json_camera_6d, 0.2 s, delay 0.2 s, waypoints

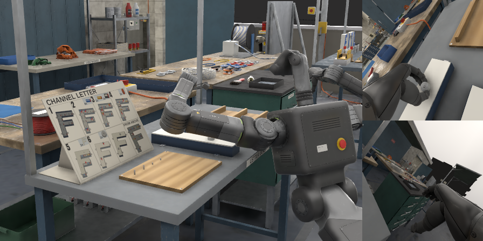R 637 -180 2286, -11 58 81, -13 -81 57, 86, tips 15 -4 124, 21 98 125, 4 97 125, -13 98 122, -27 94 107. L -14 6 2013, -1 97 25, 47 23 -85, 19, tips 16 -29 124, 24 -64 125, 6 -62 125, -10 -41 57, -21 -41 52. Base. Camera 566, 1 -97 -25
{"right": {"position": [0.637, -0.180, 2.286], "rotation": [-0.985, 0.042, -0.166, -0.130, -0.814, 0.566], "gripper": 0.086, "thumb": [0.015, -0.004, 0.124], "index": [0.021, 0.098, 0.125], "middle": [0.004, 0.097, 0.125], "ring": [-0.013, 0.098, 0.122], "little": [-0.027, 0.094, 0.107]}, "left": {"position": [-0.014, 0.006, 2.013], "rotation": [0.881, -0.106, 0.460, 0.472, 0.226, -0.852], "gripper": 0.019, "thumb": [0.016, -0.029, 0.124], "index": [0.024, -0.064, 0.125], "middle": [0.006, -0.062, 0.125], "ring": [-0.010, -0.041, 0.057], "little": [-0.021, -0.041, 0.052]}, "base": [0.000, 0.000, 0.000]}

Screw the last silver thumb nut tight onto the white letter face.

{"right": {"position": [0.637, -0.179, 2.286], "rotation": [-0.985, 0.034, -0.168, -0.125, -0.813, 0.569], "gripper": 0.086, "thumb": [0.015, -0.003, 0.124], "index": [0.021, 0.098, 0.125], "middle": [0.004, 0.096, 0.125], "ring": [-0.013, 0.097, 0.122], "little": [-0.028, 0.098, 0.105]}, "left": {"position": [-0.013, 0.006, 2.013], "rotation": [0.948, 0.086, -0.305, -0.317, 0.237, -0.918], "gripper": 0.005, "thumb": [0.015, -0.041, 0.120], "index": [0.023, -0.057, 0.123], "middle": [0.005, -0.055, 0.122], "ring": [-0.010, -0.043, 0.056], "little": [-0.021, -0.041, 0.051]}, "base": [0.000, 0.000, 0.001]}
